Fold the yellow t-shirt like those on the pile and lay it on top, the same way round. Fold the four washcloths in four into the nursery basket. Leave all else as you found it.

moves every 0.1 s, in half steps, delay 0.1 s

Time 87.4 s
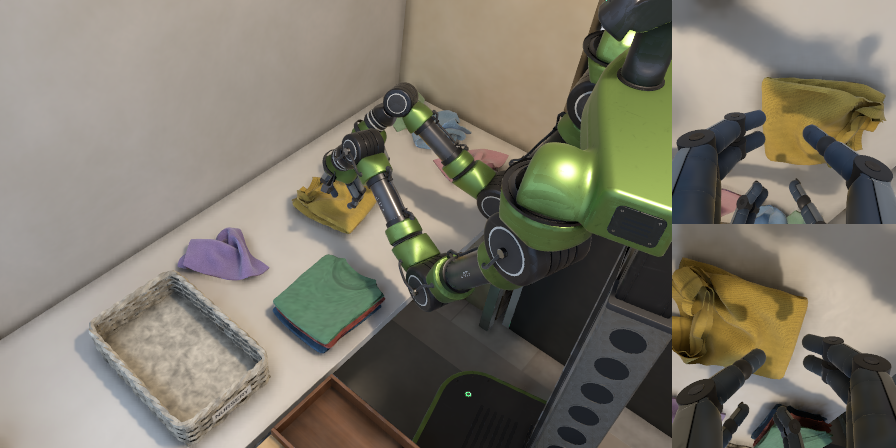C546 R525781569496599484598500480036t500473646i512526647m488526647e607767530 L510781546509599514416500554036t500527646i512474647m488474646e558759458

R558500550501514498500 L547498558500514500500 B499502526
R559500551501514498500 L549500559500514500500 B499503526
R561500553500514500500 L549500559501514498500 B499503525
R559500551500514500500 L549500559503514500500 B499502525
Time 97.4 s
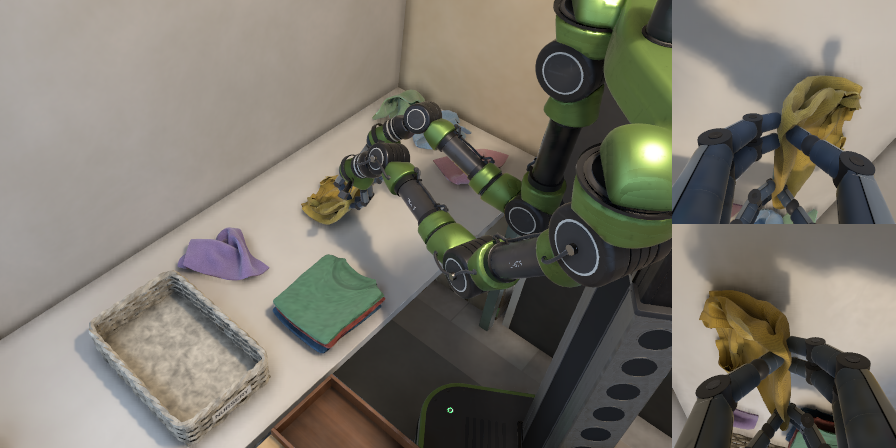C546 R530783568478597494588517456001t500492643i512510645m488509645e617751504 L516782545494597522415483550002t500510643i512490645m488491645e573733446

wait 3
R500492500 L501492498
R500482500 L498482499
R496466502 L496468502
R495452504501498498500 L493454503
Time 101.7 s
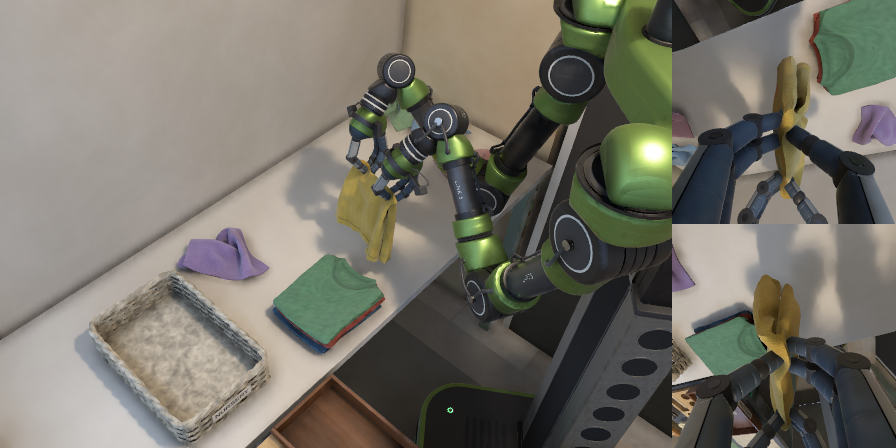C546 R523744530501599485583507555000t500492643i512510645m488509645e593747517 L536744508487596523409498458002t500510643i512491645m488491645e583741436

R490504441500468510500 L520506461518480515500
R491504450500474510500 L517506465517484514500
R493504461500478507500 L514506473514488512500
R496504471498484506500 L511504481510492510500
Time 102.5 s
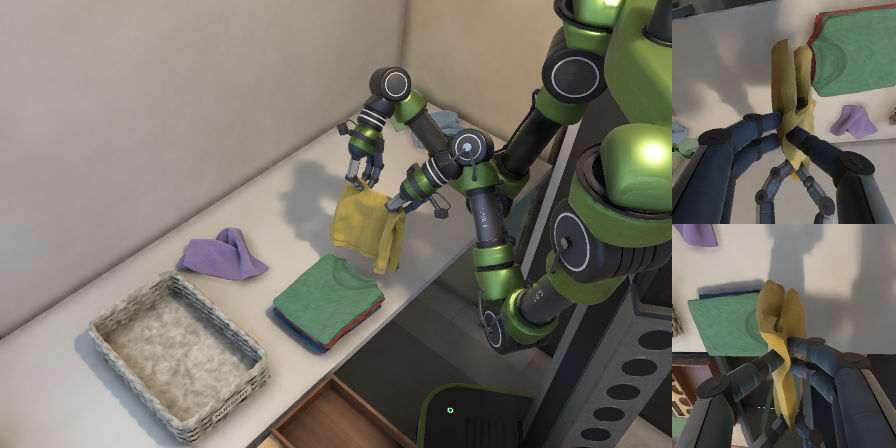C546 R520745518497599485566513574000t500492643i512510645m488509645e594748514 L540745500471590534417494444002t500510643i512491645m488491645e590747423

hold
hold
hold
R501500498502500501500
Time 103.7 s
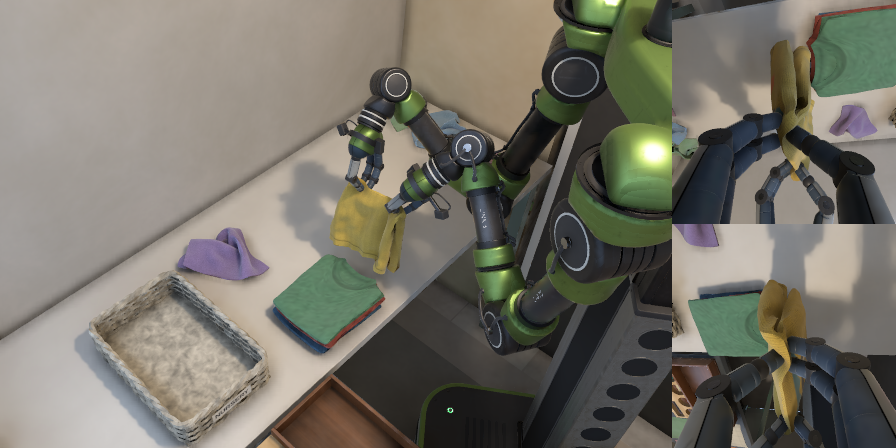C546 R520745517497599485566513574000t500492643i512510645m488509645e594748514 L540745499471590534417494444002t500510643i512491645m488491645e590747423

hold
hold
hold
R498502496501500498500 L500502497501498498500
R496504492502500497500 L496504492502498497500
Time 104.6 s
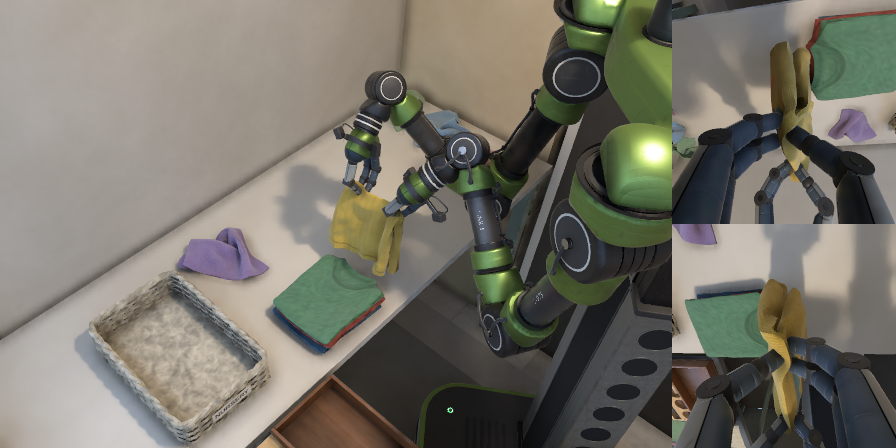C546 R519747516500599487566510575000t500492643i512510645m488509645e593748513 L539747497473590534418497443002t500510643i512491645m488491645e589747422

R471522468511496488500 L473522469505494486500
R471524468511496488500 L471524468505494486500
R473522466511496488500 L473522466505494486500
R473522466509494487500 L473522466503494485500
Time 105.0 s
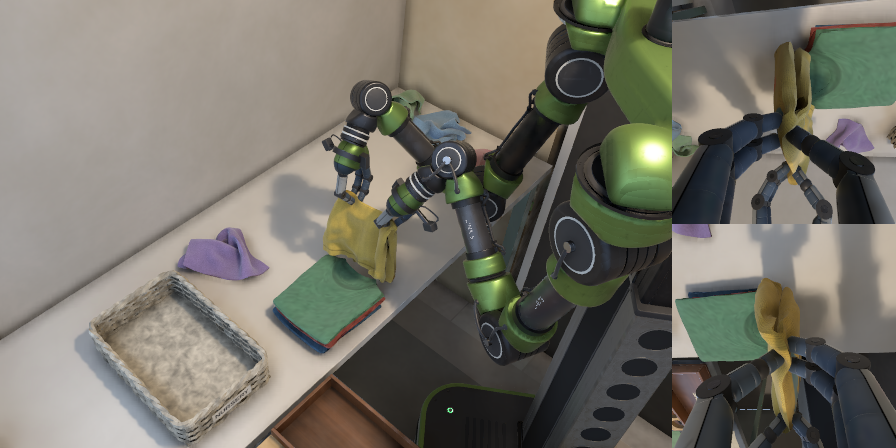C546 R514750511507599492565502576000t500492642i512510645m488509645e589747512 L534750493479591536420505440002t500510643i512491645m488491645e588748419

R471522465510494485500 L473522466503494485500
R471524465510494485500 L471522465502494484500
R469524464513494485500 L471524465500494486500
R468524463513494485500 L469524464500494486500
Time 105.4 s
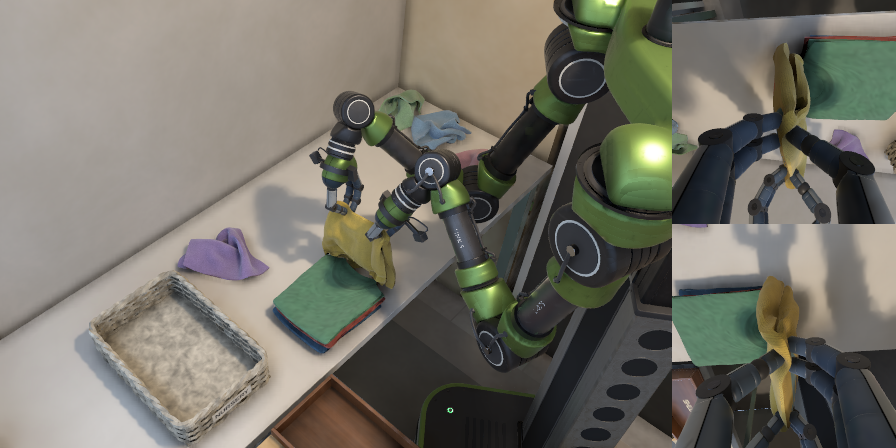C546 R510754506515599498562492578000t500492642i512510645m488509645e584745510 L530753488485592536422512438002t500510643i512491645m488491645e587748416

R468524463513494485500 L469524464502494484500
R468524463510496485500 L468526463502492484500
R468526463512496486500 L468526463502494484500
R470526462511498488500 L469526464500494486500
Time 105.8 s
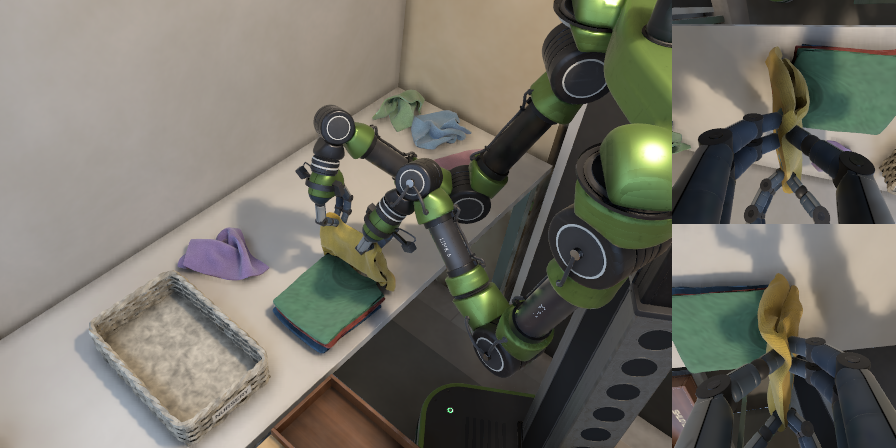C546 R505757501523597505559482579000t500492642i512510645m488509645e578743508 L525757483492593537426519436002t500510643i512491645m488491645e585749414

R470526462511498491500 L471526465502494487500
R471526465511498491500 L471526465502494487500
R471528465510500492500 L471528465503494485500
R471528465510500492500 L469528464502496484500
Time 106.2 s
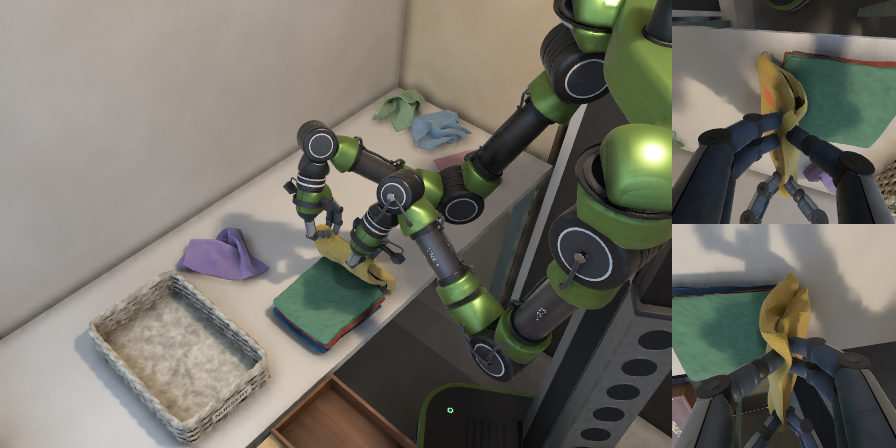C546 R500761495529595511557474578000t500492642i512510645m488509645e573741505 L520761477498593537429525434002t500510643i512491645m488491645e583749412

R471530465509502494500 L471530465502496484500
R471528465509502494500 L471530465500496486500
R471530465508504496500 L471530465500496486500
R471528465508504496500 L471530465502496487500
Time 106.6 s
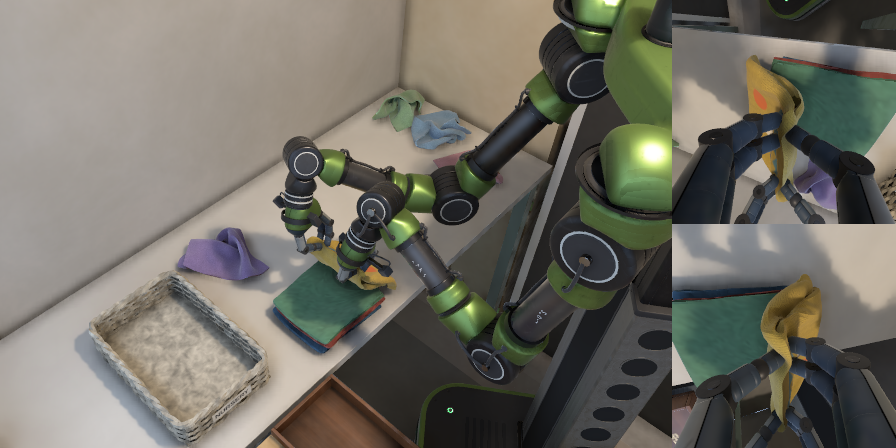C546 R496766490533593515556468576000t500492642i512510645m488509645e569738502 L516766472505592538433531432002t500510643i512491645m488491645e582749411

R473530466508502496500 L471530468502496487500
R473530466508502496500 L471530468504498488500
R474530467508502496500 L473528469502498490500
R473528469508502496500 L474528467504498491500
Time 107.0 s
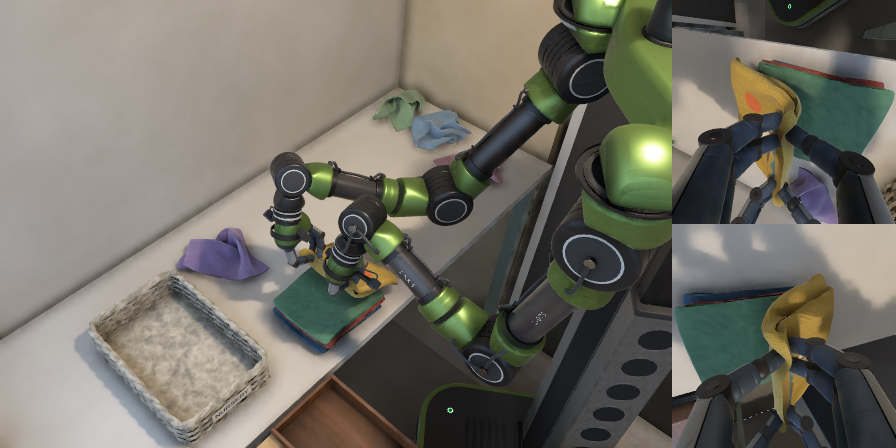C546 R491770485536591519556463574000t500493642i512510645m488509645e564735499 L511770467511591540437537432002t500510643i512490645m488491645e580748410

R473528469508502496500 L474528467506498492500
R473530469508502496500 L474530467507498493500
R473530469509502494500 L474532467507500493500
R473532466509502494500 L473532466507500493500
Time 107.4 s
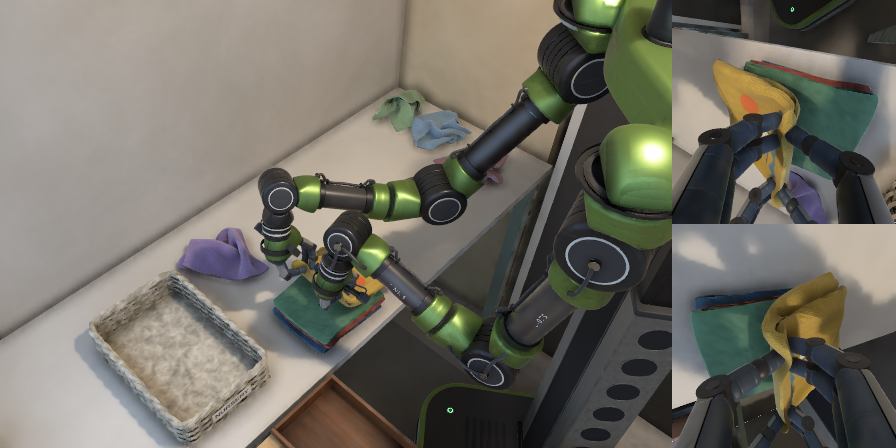C546 R487775481539589522556458571000t500493642i512510645m488509645e560732496 L507775462515589542439542433002t500509642i512490645m488491645e578748408

R473532466509500494500 L471532465507500493500
R473532466509502494500 L470532467507500493500
R473532466506500495500 L471532468509500494500
R471532468506502495500 L473532469509500494500
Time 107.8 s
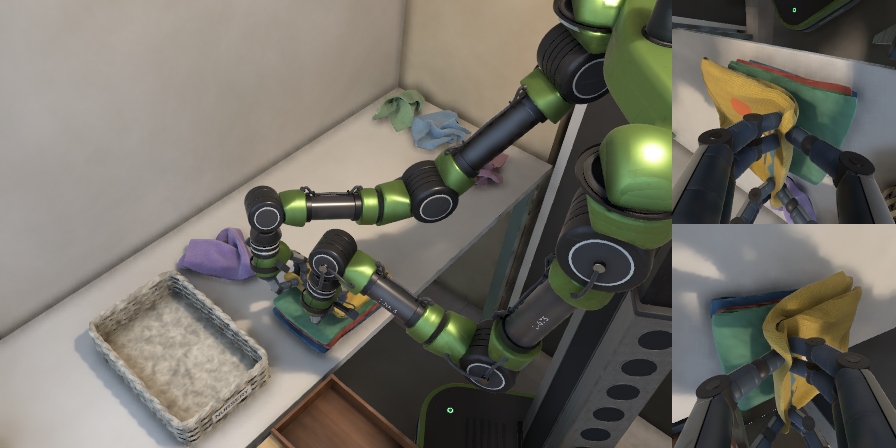C546 R483780475543587526555452569000t500493642i512510645m488509645e554726492 L503780457519587546441547435002t500509642i512490645m488491645e577748407

R475530470506500495500t500510496i500490496m500490496 L475530470508498496500
R475528473508500496500 L476528471506500495500
R480524476507500497500t500513494i500488495m500487495 L481524475505500496500
R484520481505500496500t500515492i500485493m500485493 L483522479505500496500
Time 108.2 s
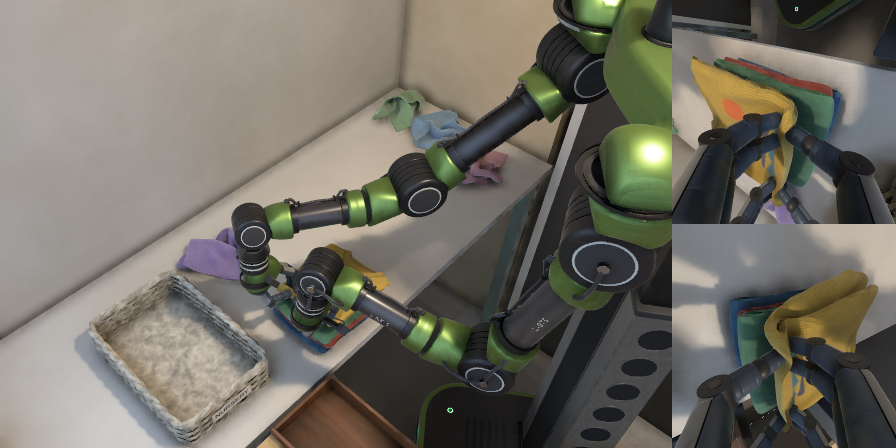C546 R479784471546584529553448567000t500493642i512510646m488510646e546718488 L499784453521584550443552437002t500509642i512490645m488491645e575748405

R489516485t500513494i500487494m500487494 L489518485
R494510488503500500500t500508497i500491497m500490496 L492512490
R497506493 L497506493501500498500
Ri500490496
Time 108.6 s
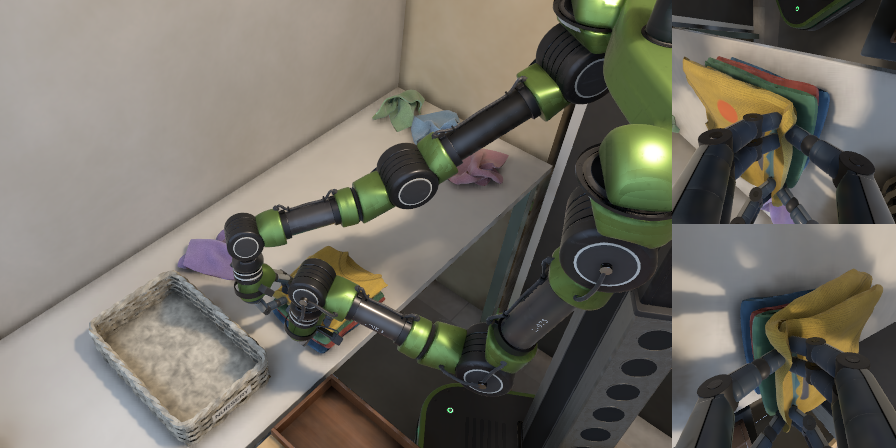C546 R476787469547583531552446565000t500493643i512511646m488509646e540709485 L496787451522583551443554438002t500509642i512490645m488491645e574748405

Rt500509496
hold
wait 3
R501502498 L501502498
R501502496 L501502496
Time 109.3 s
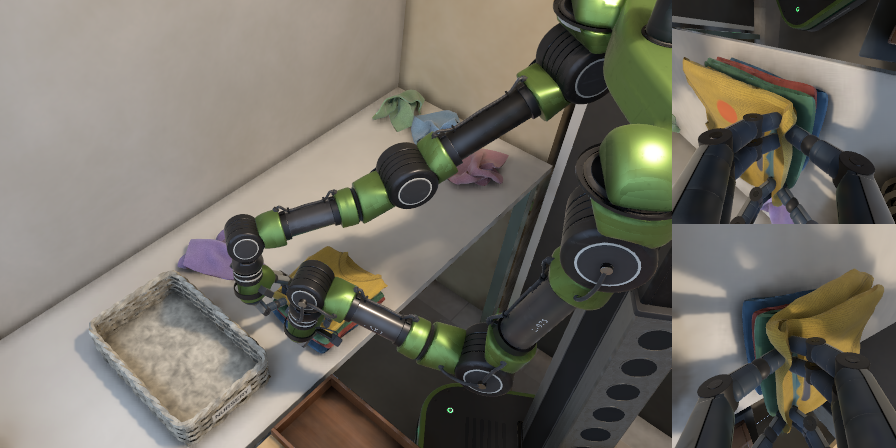C546 R476787468547583531553446565000t500493643i512511646m488509646e540709484 L496787450523583552444554438002t500509642i512490645m488491645e574748404

R500502493 L500504493
R501502491 L501504491
R501504491 L501504491
R500504493 L500504493
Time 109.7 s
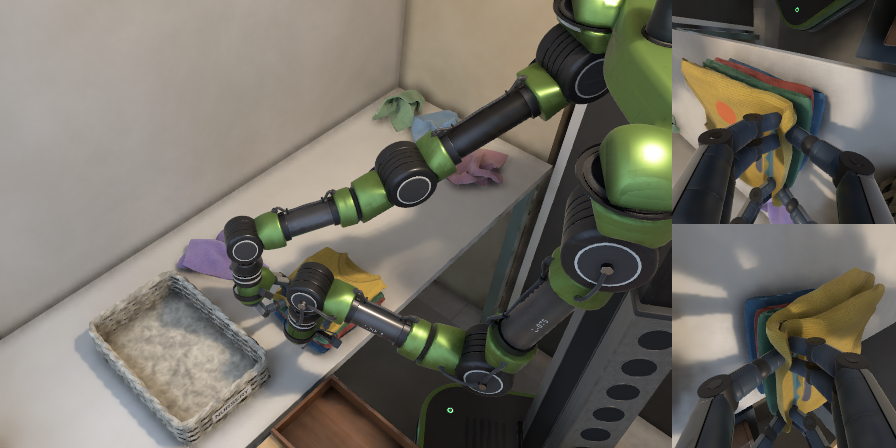C546 R476787467547583531553446565000t500493643i512511646m488509646e539707484 L496787449523583552444554438002t500509642i512490645m488491645e574748404

hold
Lm500508497
L501500498
R503500500
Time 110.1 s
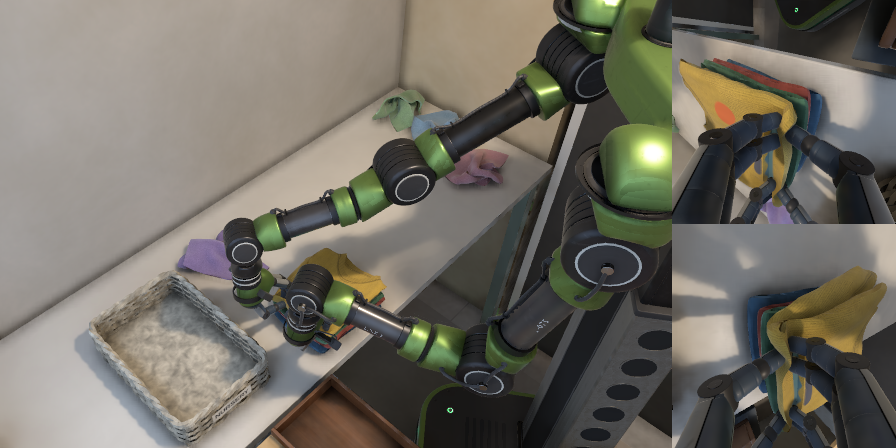C546 R476788467547583531553446565000t500493643i512511646m488509646e538705483 L496788449523583552444554438002t500510642i512490645m488491645e574748404

Lt500491497
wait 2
L501500498m500507497
R501500498t500505498i500493497m500493497 Lt500493497i500507497
R500498497t500498501i500499499m500500499 L500498497499500502500t500496499i500504499m500504499
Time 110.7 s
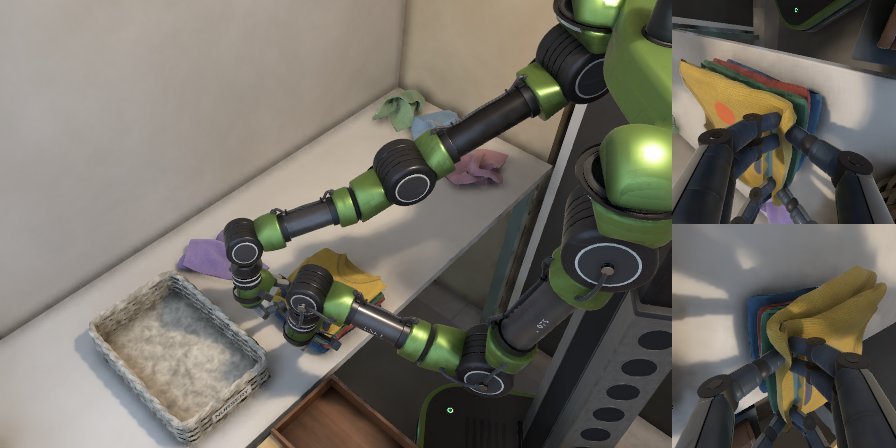C546 R476788467547583531553446565000t500493643i512511646m488509646e538705483 L496788448523583552444554438002t500509643i512490646m488491645e574748404

R500498497497500500500t500491502i500504500m500506500 Lt500503501i500498500m500497500
R500496497t500489502i500506500m500508500 L500496497t500508502i500494501m500493501
Rt500491502m500507501 L500496497499500502500t500508502i500494501m500493501
R500494500499500502500t500492501i500507501m500507501 L501494498496500502500t500511501i500491500m500491501
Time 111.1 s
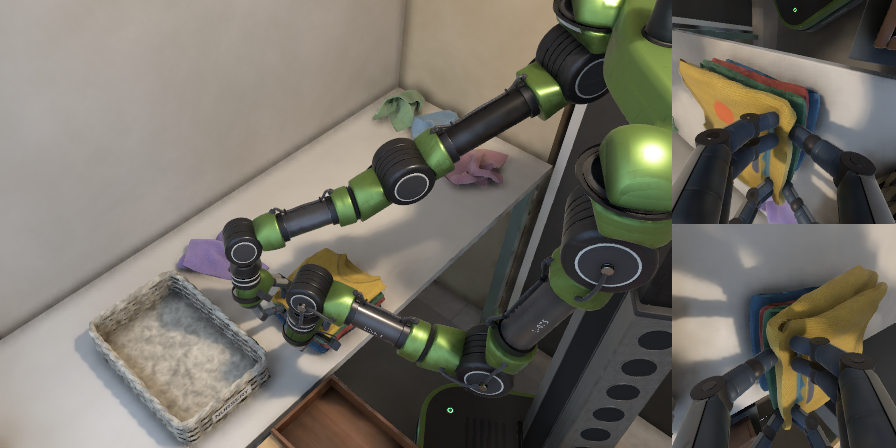C546 R475787466547583530553446566014t500484645i512515646m488515646e538705483 L496787448522583551443554438010t500514645i512486646m488487646e574748404

R502494501498500503500 L501494498t500505501i500495500m500495501
R503494500t500495500i500506500m500506500 L500494500496500502500t500506500i500494500m500493500
R503492500496500502500m500504500 L500492500498500503500i500496500
R503490500495500504500i500503500m500503500 L502490501497500505500t500503500
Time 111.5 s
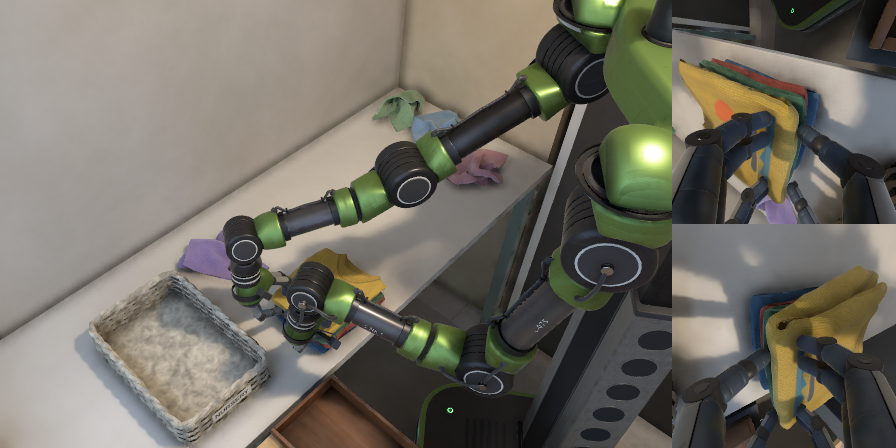C546 R475787466546584530553448566027t500477646i512521647m488521647e539707483 L495786448522584550443552437026t500522646i512479647m488479647e574748404

R502484501494500505500t500499500i500502500m500502500 L503486500495500507500t500502500i500498500m500498500
R502480501491500509500t500499500 L503480500491500509500
R503474500489500509500t500499500 L503474500489500509500i500499500m500499500
R503468500486500510500i500501500 L502468501488500511500i500499500
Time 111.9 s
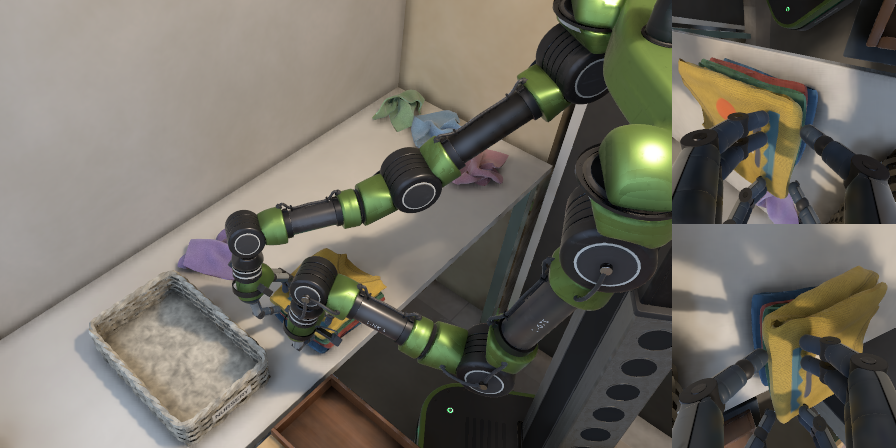C546 R475784466543586527555452568031t500476646i512523646m488524647e542712485 L495784448519586547441548435031t500525646i512477647m488477647e574748404

R504464501485500511500t500499500i500501500m500501500 L503464502486500512500t500501500i500499500m500499500
R503460502485500511500 L503460502485500514500i500499500
R503460502484500513500t500499500i500501500m500501500 L503458502485500514500t500501500i500499500m500499500
R503460502485500511500 L504460501485500514500
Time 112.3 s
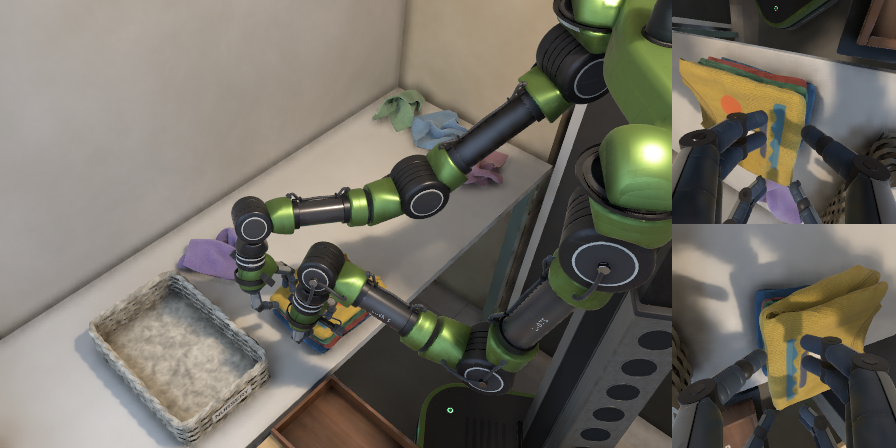C546 R475779466538591520558460572033t500475646i512524647m488524647e548719488 L495779448513590541438540432033t500526646i512476647m488476647e575748405

R503462502486500512500 L503462502486500512500
R507464505488502511500 L505464503488500511500
R510466507489502509500 L509466509489500509500
R515466513487504508500 L514466512490500510500
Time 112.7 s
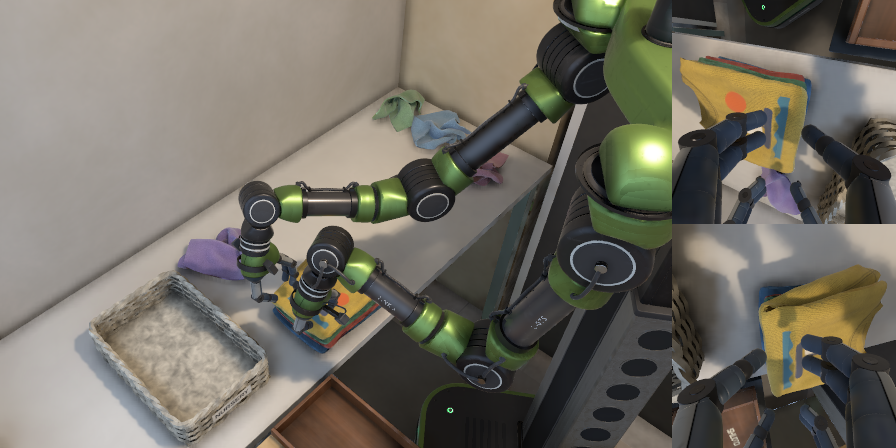C546 R475773466532594513560470574034t500474646i512525647m488525647e551724490 L495773448507594534436530429033t500526646i512475647m488475647e575748407

R521464519488504506500 L519466518490500510500
R525464527488504506500 L524464524491500513500
R528464530488504506500 L528466530491500513500
R530466531488504506500 L530466531492498511500
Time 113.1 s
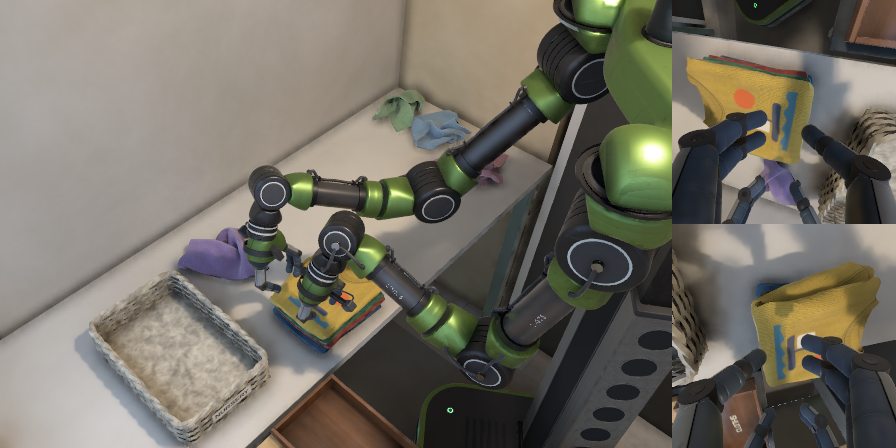C546 R478768469528596506563477575034t500474646i512525647m488525647e556728493 L498768450501596529435523428034t500526646i512475647m488475647e576748408

R530468531488504506500 L531468532493498510500
R528472530489504505500 L528472530494498508500
R526476528490504503500 L528476527494500508500
R521482522 L522480521
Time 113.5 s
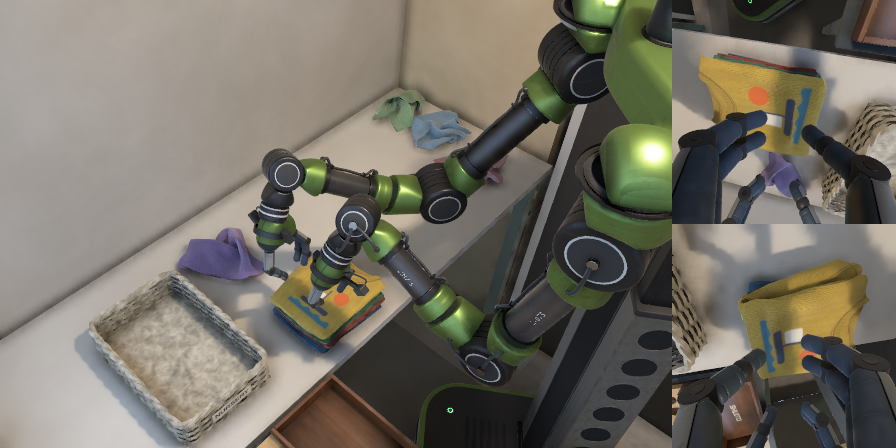C546 R482763473525597499565484574034t500474646i512525647m488525647e560732497 L502763455496597525434517427034t500526646i512475647m488475647e577748410

R516486516494502501500 L517486514497500505500
R510492510497502500500 L510492510
hold
hold
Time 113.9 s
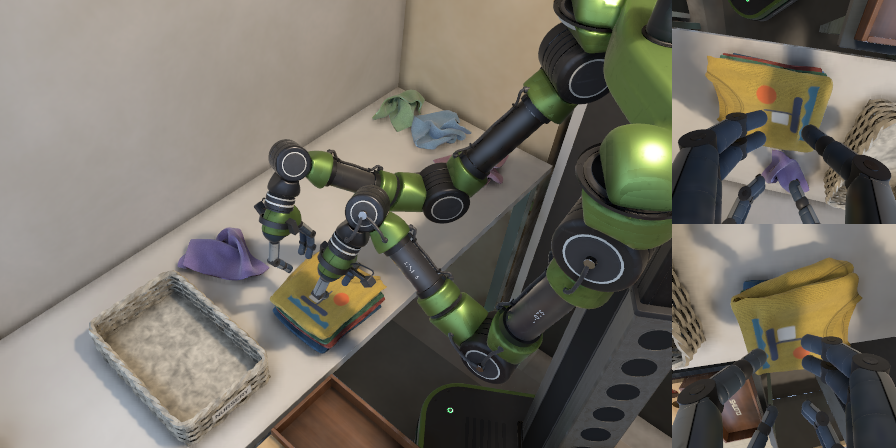C546 R484761476524597496566486574034t500474646i512525647m488525647e562734499 L504761457493597524434513426034t500526646i512475647m488475647e578748411

hold
L503500500
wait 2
R500500503
R500502510499500502500t500499500i500501500m500501500
R498506520498498503500
R495510531
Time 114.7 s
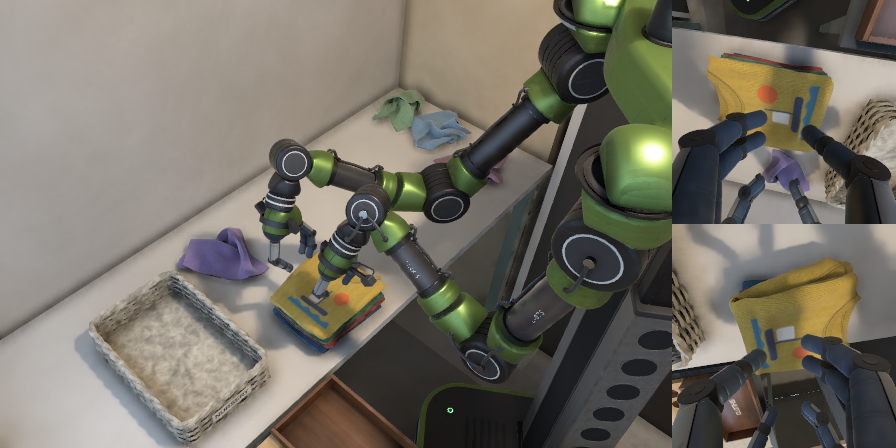C546 R484761476524597496566486574034t500474646i512525647m488525647e563734500 L504761457493597524434513426034t500526646i512475647m488475647e578748411

R492512543495496504500
R490516552495496504500
R489518561494496505500
R488520565493496507500
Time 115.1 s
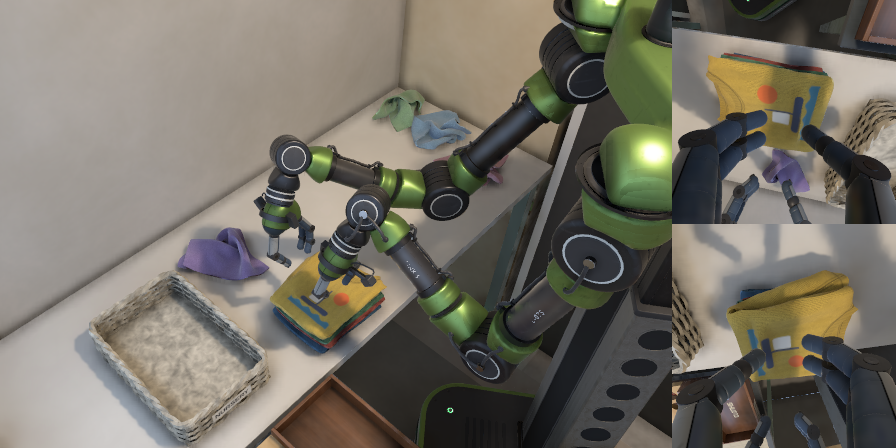C546 R483763482523597495565489575035t500473646i512526647m488526647e563735502 L504761457493597524434513426034t500526646i512475647m488475647e578748411

R489522568493494507500
R489524568493494507500t500499500i500501500m500501500
R491526569494494505500
R490526566494494505500
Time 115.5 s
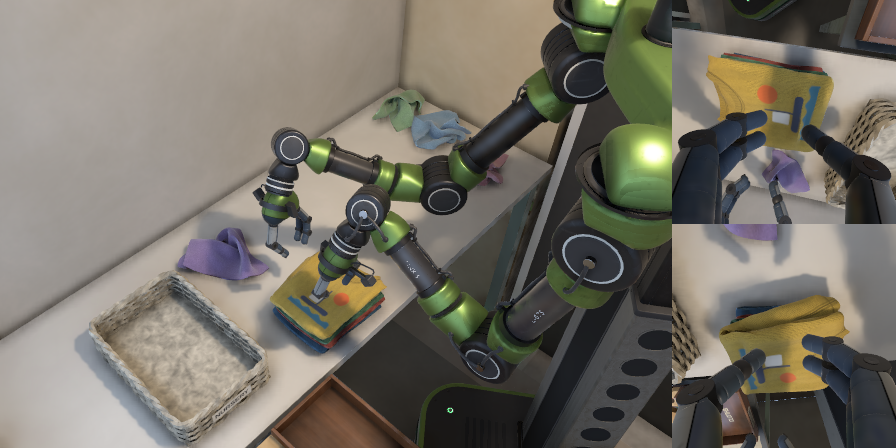C546 R481766492520598491563494577036t500473646i512526647m488526647e563735507 L504761458493597524434513426034t500526646i512475647m488475647e578748411

R493526561494494505500
R496526554494494505500
R501528544
R503528534498494503500
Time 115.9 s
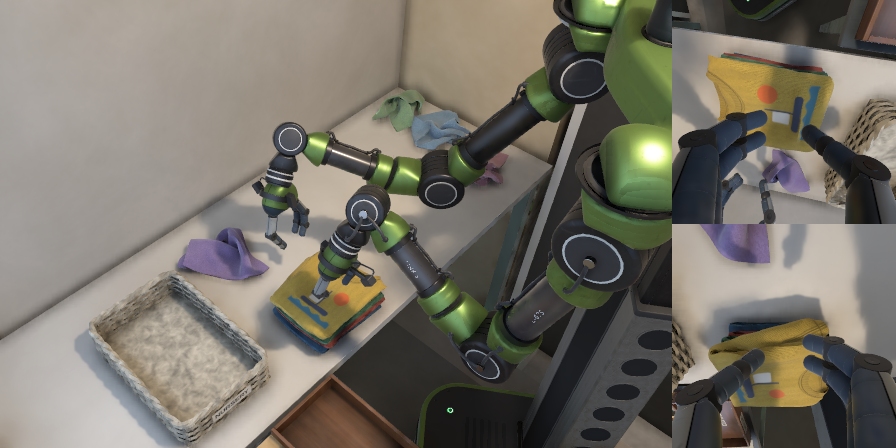C546 R479770501518598488561498579037t500472646i512526647m488526647e563735511 L504761458493597524434513426034t500526646i512475647m488475647e578748411

R506528523
R506528516499494502500t500499500i500501500m500501500
R508532513500496503500
R509534511500496503500
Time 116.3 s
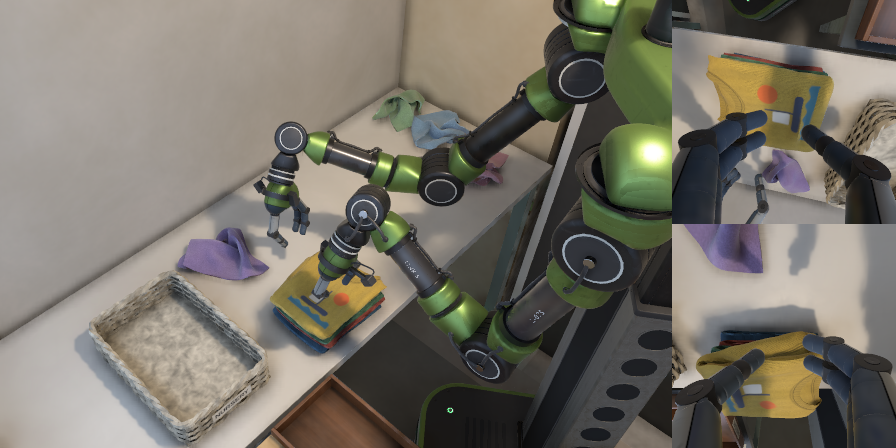C546 R479774506517598488559500581037t500472646i512527647m488527647e564735513 L504761458493597524434513426034t500526646i512475647m488475647e578748411

R509538509502496504500
R510538507
R508538506503496502500
R508538506
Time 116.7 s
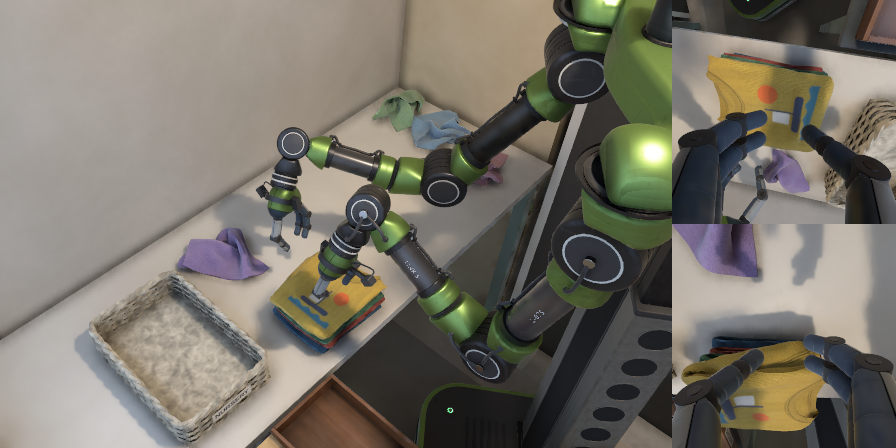C546 R480780507515598489557501582039t500471646i512527647m488527647e566736514 L504761458493597524434513426034t500526646i512475647m488475647e578748411

R507534505503496502500
R505530503i500501500m500501500
R505522503
R504516501500498503500
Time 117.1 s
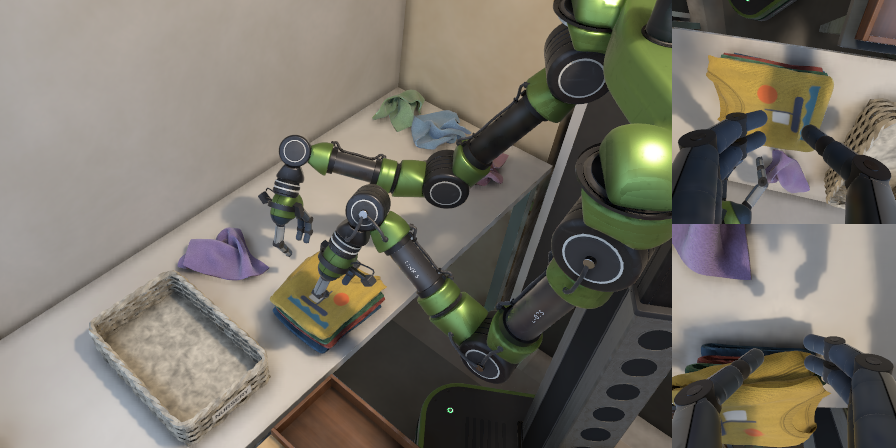C546 R481785508515598490555500583039t500471646i512527647m488527647e567737514 L504761458493597524434513426034t500526646i512475647m488475647e578748411

hold
R503504500
hold
hold
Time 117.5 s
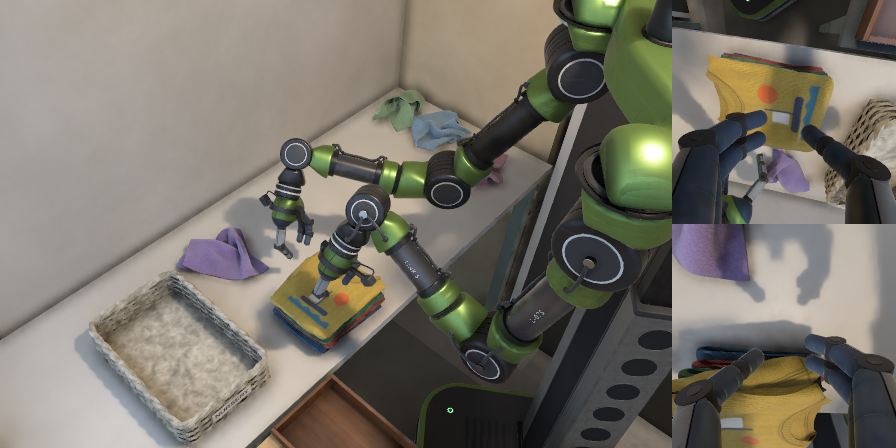C546 R481787509514599490555500584040t500471646i512528647m488528647e568737514 L504761458493597524434513426034t500526646i512475647m488475647e578748411

R501506498
R501512498500498500500
R502524497
R503532495500496500500
R505538493500496500500
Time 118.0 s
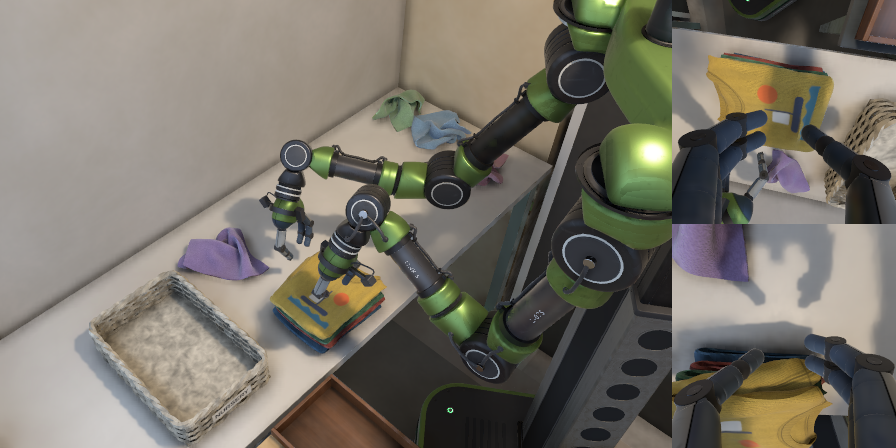C546 R481789509514599490554500584040t500471646i512528647m488528647e568737514 L504761458493597524434513426034t500526646i512475647m488475647e578748411

R505540493500496500500
R505536493500496500500
R505528493
R506518492
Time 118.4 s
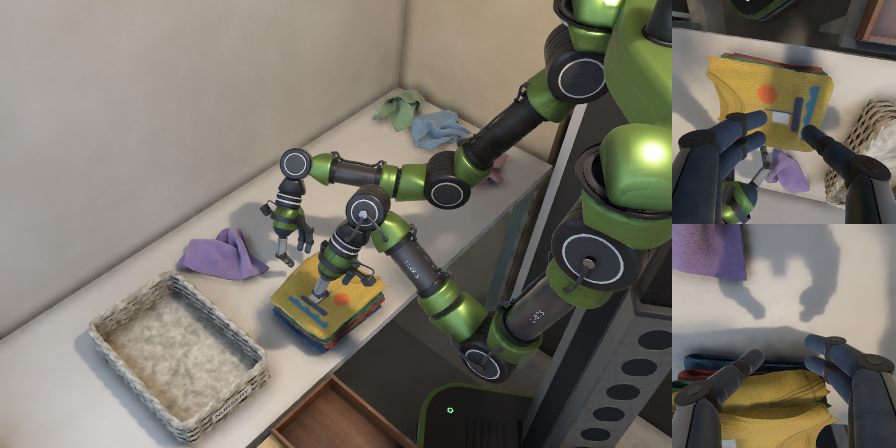C546 R482794508515599491553500585040t500471646i512528647m488528647e568737513 L504761458493597524434513426034t500526646i512475647m488475647e578748411

R507508493
R510502492
R511498491
R512496489
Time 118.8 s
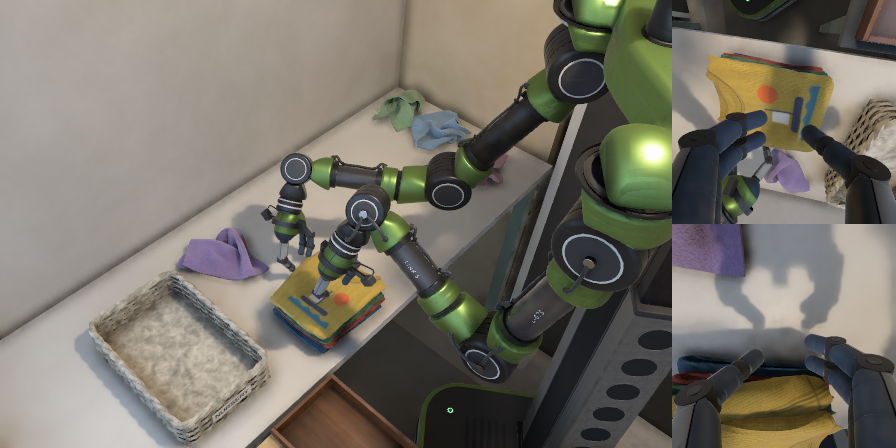C546 R482797507515599491552500585040t500471646i512528647m488528647e569738513 L504761458493597524434513426034t500526646i512475647m488475647e578748411

R512496489
R512494489
R512494489
R512494489
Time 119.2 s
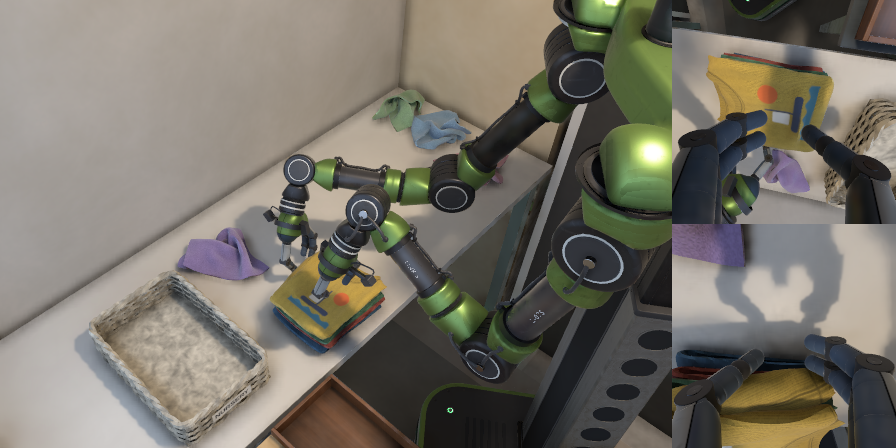C546 R484796505514599491552500585040t500471646i512528647m488528647e570739512 L504761458493597524434513426034t500526646i512475647m488475647e578748411

R511492491
R511490491
R510488492
R510488492
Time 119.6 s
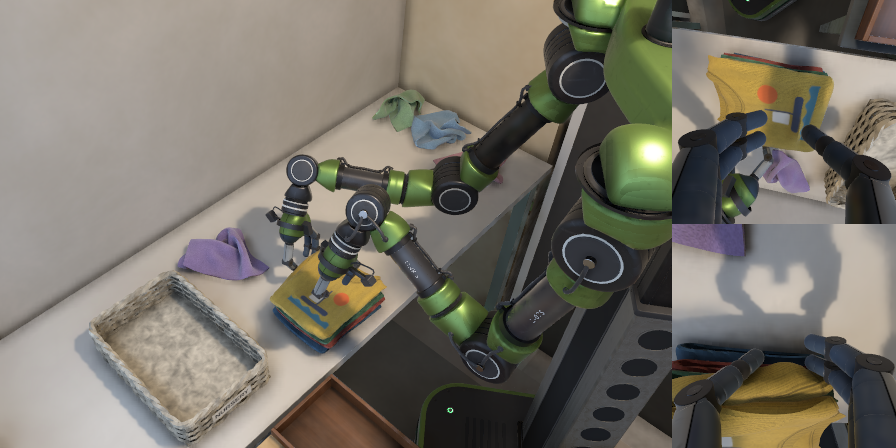C546 R486795504514599491552500585040t500471646i512528647m488528647e572740511 L504761458493597524434513426034t500526646i512475647m488475647e578748411

R510488492
R510488492
R510488492
R510488492
